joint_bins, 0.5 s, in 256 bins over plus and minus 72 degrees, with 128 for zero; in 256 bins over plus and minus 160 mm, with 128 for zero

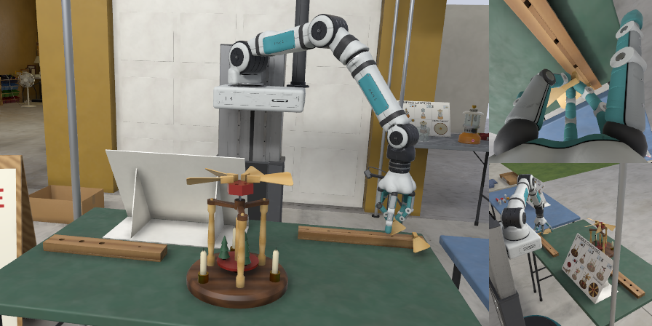R joints -54 70 72 4 39 -39, 418 509 88, -4 1 -100, 0 100 1, 9, tips 0 -12 146, 100 -32 140, 7 11 146, -7 10 147, -90 -29 145. Torso joints 862. Base. Camera 1734 235 529, -97 -14 -22, -15 99 3

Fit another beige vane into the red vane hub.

139 101 148 125 135 124 0 128 128 128 128 128 128 128 128 128 128 128 128 128 128 128 128 128 128 128
